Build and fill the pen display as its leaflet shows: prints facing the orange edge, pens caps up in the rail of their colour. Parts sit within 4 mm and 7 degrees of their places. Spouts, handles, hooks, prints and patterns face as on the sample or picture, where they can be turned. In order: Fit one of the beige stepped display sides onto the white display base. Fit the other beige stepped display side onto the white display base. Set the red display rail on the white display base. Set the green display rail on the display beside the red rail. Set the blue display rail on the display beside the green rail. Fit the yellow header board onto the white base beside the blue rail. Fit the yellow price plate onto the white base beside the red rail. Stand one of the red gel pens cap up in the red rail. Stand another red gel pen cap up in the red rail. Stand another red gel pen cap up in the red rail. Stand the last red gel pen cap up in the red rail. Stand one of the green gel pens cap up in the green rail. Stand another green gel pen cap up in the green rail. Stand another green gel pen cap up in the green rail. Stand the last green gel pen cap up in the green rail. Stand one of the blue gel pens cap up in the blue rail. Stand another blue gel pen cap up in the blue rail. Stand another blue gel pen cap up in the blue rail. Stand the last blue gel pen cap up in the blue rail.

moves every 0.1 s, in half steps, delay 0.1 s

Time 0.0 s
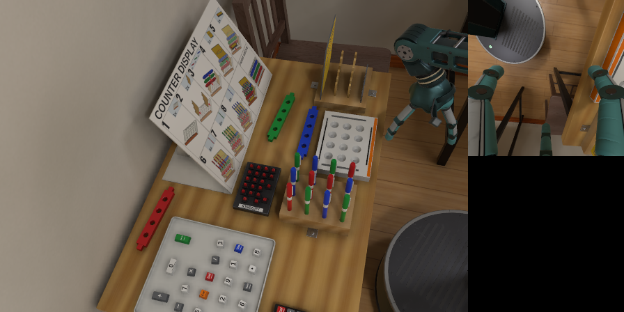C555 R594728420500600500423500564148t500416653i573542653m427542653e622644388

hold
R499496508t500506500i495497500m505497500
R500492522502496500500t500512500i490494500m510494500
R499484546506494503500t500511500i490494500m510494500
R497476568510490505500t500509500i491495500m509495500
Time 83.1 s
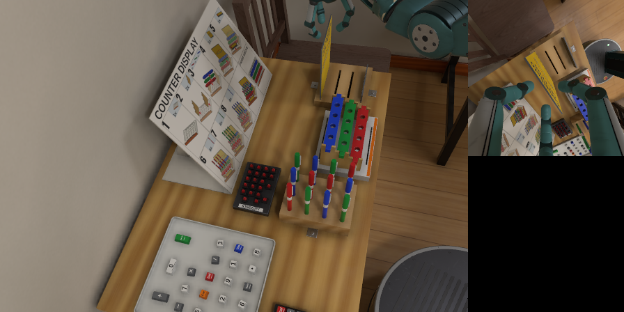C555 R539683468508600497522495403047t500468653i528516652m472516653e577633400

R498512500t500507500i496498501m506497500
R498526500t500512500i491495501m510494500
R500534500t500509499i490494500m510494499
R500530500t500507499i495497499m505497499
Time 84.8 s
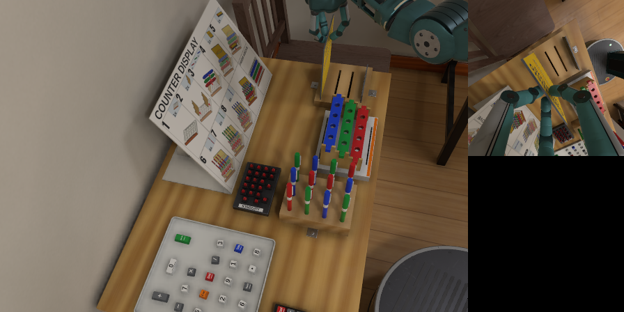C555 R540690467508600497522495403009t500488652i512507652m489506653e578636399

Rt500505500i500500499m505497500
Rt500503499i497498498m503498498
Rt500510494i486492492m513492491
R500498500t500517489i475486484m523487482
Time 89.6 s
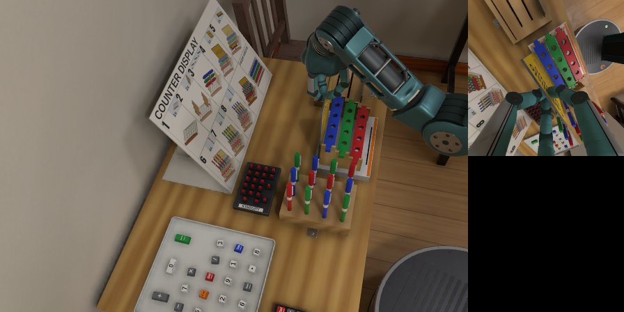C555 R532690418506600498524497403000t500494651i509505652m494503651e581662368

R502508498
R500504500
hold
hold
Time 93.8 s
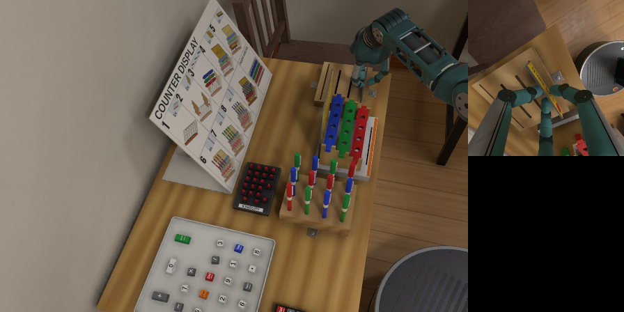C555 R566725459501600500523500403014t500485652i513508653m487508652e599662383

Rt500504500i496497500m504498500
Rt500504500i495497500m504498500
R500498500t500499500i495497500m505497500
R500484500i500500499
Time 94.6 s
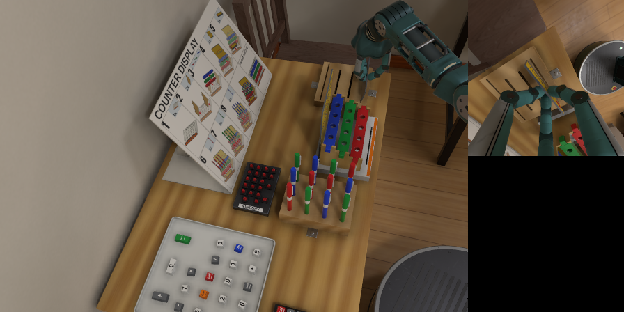C555 R567719458500600500523500403004t500489652i510506653m493504653e600663382

R550488449502500504500
R562498428501500506500i485491491
R561498416501498506500
R548498405501498506500
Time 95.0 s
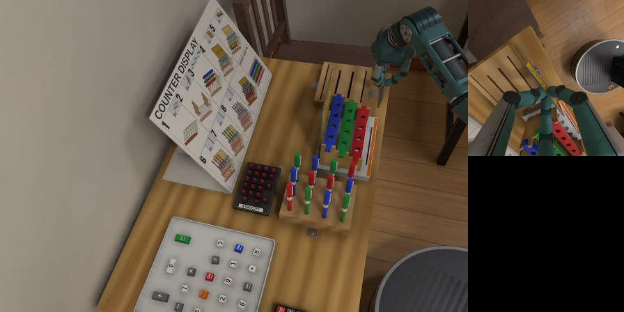C555 R577716447496600501523502403001t500491651i509505653m494504652e607670371

R525496398501500506500
R493498399501500508500
R466498404501500508500
R443498413501500506500
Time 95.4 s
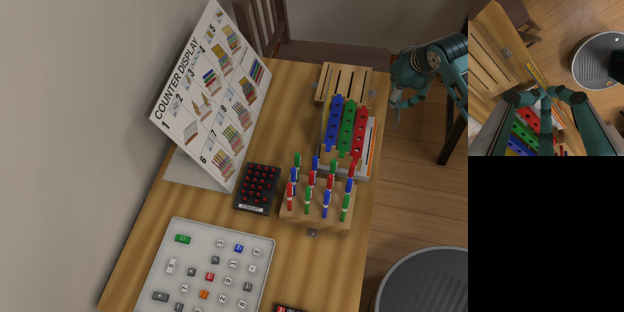C555 R578716424490599503523506403001t500491651i509505653m494504652e617677348

R432498424499498506500
R434500439500498504500
R447504454500500504500
R467514472
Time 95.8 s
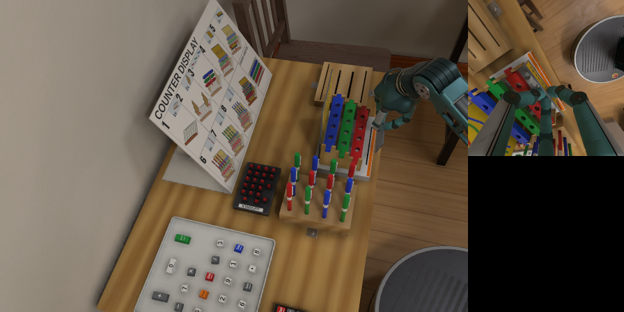C555 R565715410487599504523507403001t500491651i509505653m494504652e618677343

R485524488
R496518498
hold
R500500500
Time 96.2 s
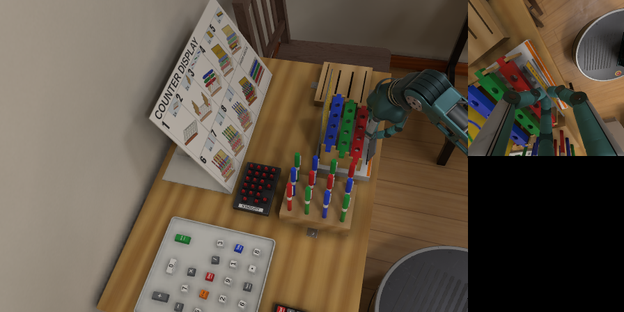C555 R563719409487599504523507403001t500491651i509505653m494504652e618677342

hold
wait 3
R496506500493504493500
R492510501485508486500
R492508501489506487500
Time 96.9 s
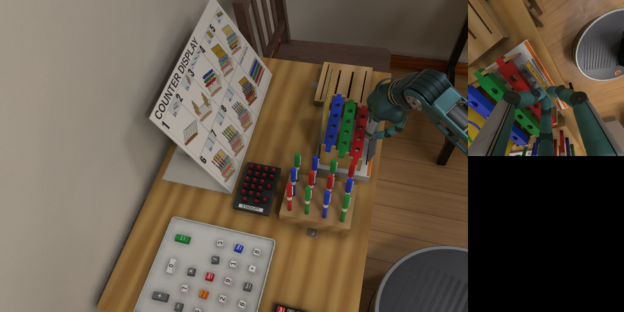C555 R563719409488599502522505403001t500491651i509505653m494504652e618677343

hold
hold
hold
hold
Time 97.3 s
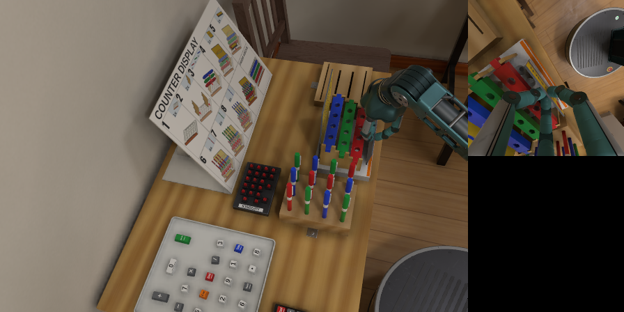C555 R562720409494600498520499402001t500491651i509505653m494504652e614677346

hold
hold
R502502500
R502504498
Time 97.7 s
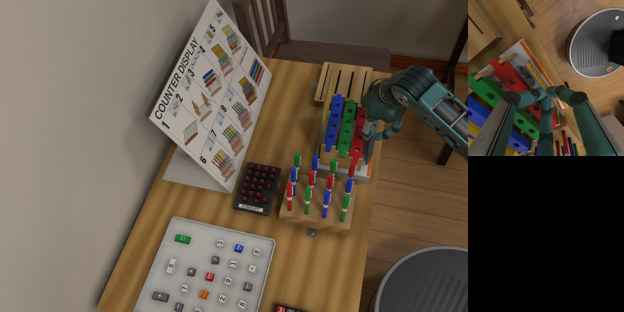C555 R562720409494600498520499402001t500491651i509505653m494504652e614677346

R502506498
R498508500
R498512500
R498512500
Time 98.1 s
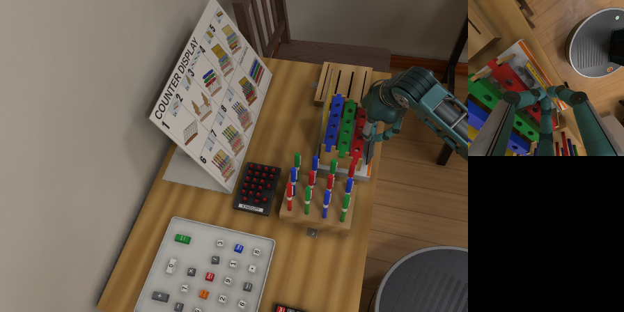C555 R562721409494600498520499402001t500491651i509505653m494504652e615677346

hold
R500512500
hold
hold
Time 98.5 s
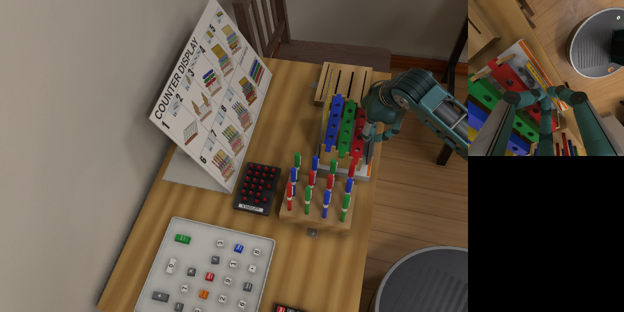C555 R562722409493600498520500402001t500492651i509505653m494504651e614677346

hold
R500504500
R500496500
R500488500
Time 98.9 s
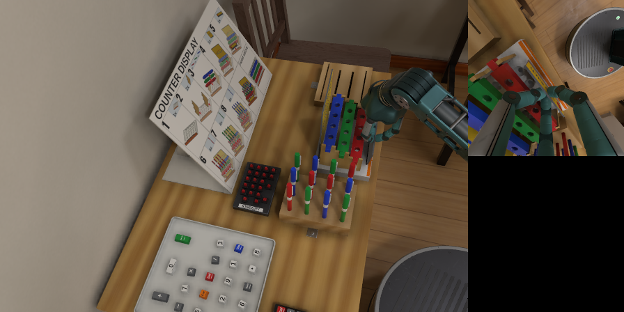C555 R562721409494600498520499402001t500492651i509505653m494504652e614677346

R500482500
R500486500
hold
hold
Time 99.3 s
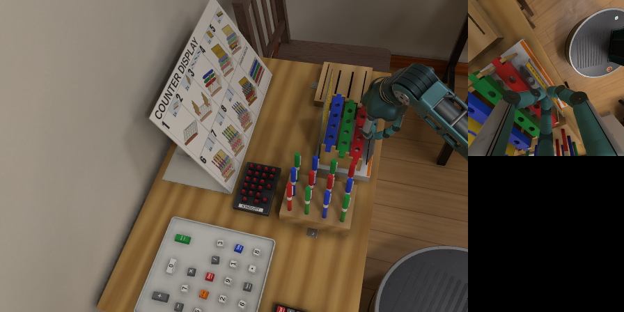C555 R562719409494600498520499402001t500492651i509505653m494504652e614677347

hold
hold
hold
hold
R500504500
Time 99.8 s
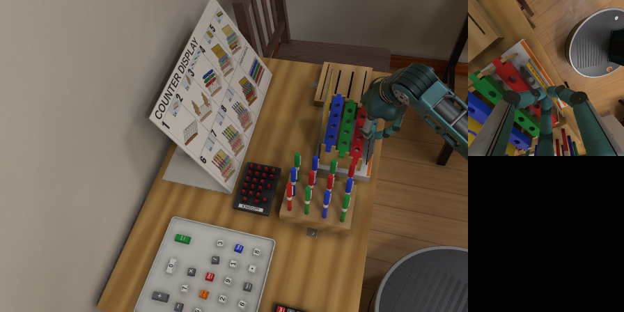C555 R562719409494600498520499402001t500492651i509505653m494504652e614677347

R500510500
R500512500
R500510500
R498510500
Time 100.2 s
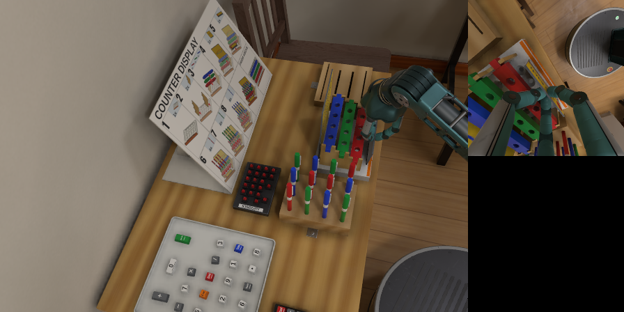C555 R562721409494600498520499402001t500492651i509505653m494504652e614677346

R498510502
R498512502
R498512500
hold
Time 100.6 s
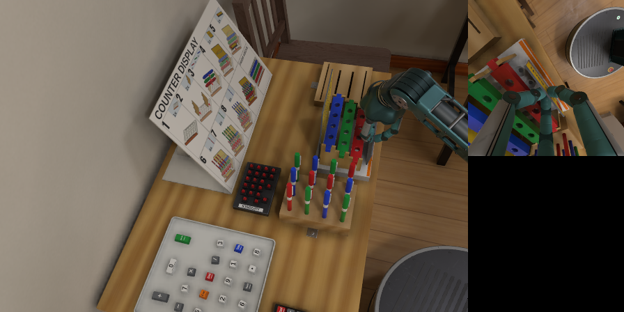C555 R562722409493600498520499402001t500492651i509505653m494504652e614677346

hold
R498510502
hold
hold
Rt500506497i487492492m509495494
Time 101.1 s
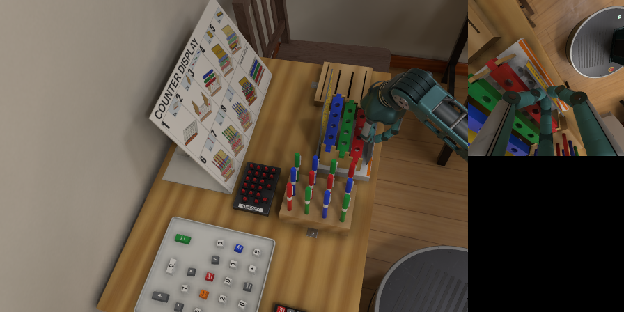C555 R562722409493600498520499402001t500492651i509505653m494503652e614677346

R498508502t500501499i493496496m503498497
Rt500495501i501500499m496502500
R498506500500500500500t500494502i503502500m493504501
R502498500506498505500t500494502i503502500m492504502
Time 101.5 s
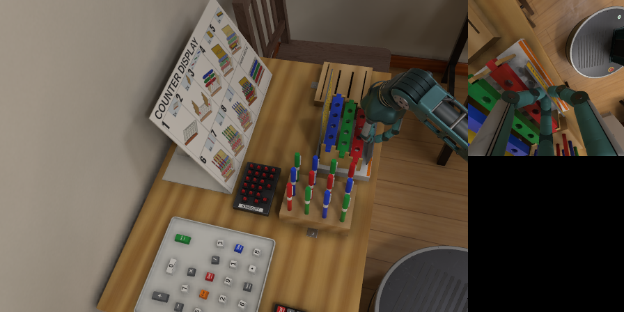C555 R562722409493600498520499402004t500489651i511506653m494504651e614677346

R504488498509496511500m491505503
R508478497510496515500t500499500m492505503
R510474497510496515500m497502501
R508482499507498511500m501500500
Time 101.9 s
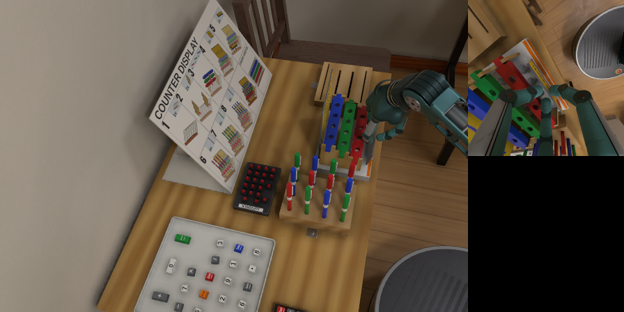C555 R563719409485599503522507403015t500485653i513508653m485509653e618677342

hold
R500500500m502499499
hold
hold
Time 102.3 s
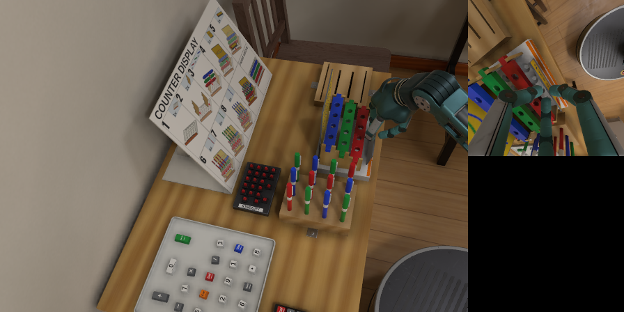C555 R564718409481598505523509403014t500485652i513508653m487508653e621678340

hold
R500502500t500505500i496498499m504498500
hold
R500506500t500501500i498499500m501500500
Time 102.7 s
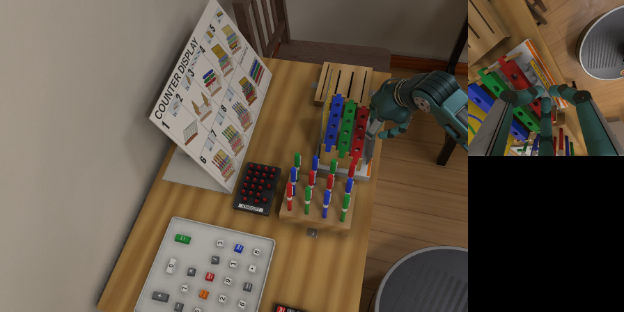C555 R564718409481598505523509403010t500487653i512507652m488507652e621678340

R498508500t500506497i492495496m507496496
R496508500t500501500i499499500m501499500
R494508501t500504498i495497497m505497497
R496512502t500503499i496498498m504497498
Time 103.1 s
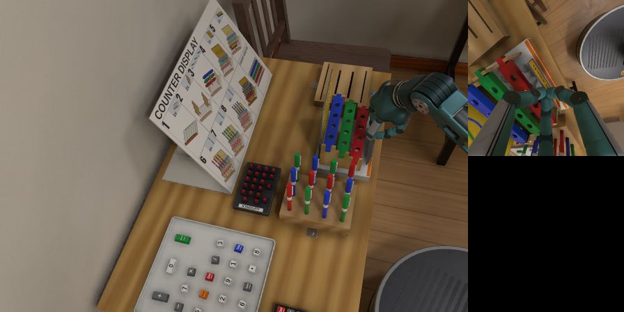C555 R563720409481598505523509403001t500491652i507504651m492505651e621677340

R498514502
R498516500t500503499
R500518500
R500516500
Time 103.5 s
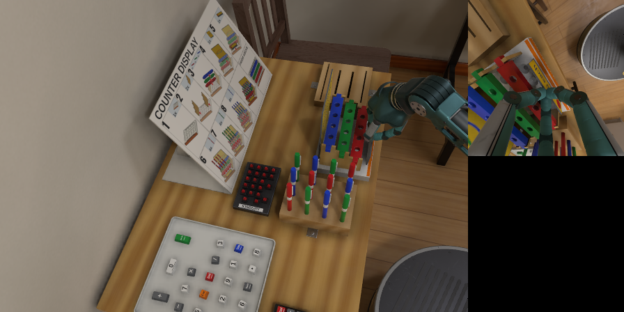C555 R562721409481598505523510403000t500492651i507504650m492504651e620677340

hold
R502506498500500498500m505497498
R504506498
hold
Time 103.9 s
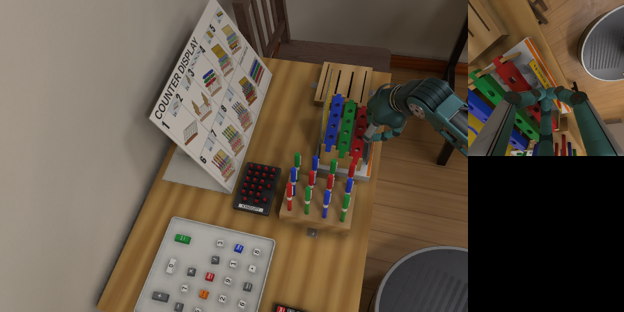C555 R562722409481598506523510403000t500492651i507504650m493504651e620677340

Ri496498498
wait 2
R504494498t500502499i497499499m503498498
R504482498t500497500i502501500m499501499
R502472500t500491501i508504502m494504501
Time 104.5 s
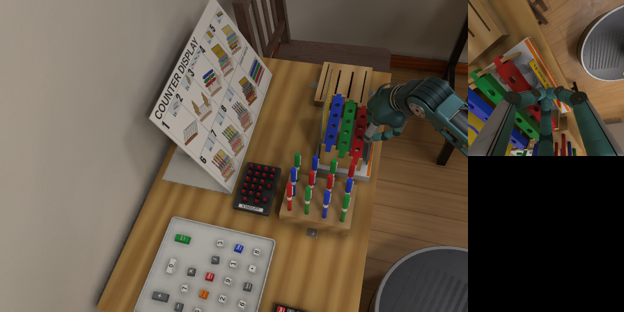C555 R562721409481598506523510403000t500492651i507504651m492505651e620678340

R502470500t500490501i509505502m492505501
R500480500t500493501
hold
hold
